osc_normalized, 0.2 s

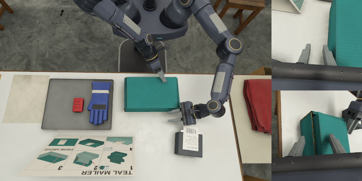R 456 60 899, 54 52 -66, 78 -1 62, 60. L 665 93 869, 6 -77 -64, -100 -9 0, 30. Base. Camera 809 -113 1741, -31 3 -95, 0 100 3

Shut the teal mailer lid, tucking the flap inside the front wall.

[-0.007, -0.002, -0.076, -0.001, 0.010, -0.003, -0.09, 0.000, 0.000, 0.000, 0.000, 0.000, 0.000, 0.45, 0.000, 0.000, 0.000]
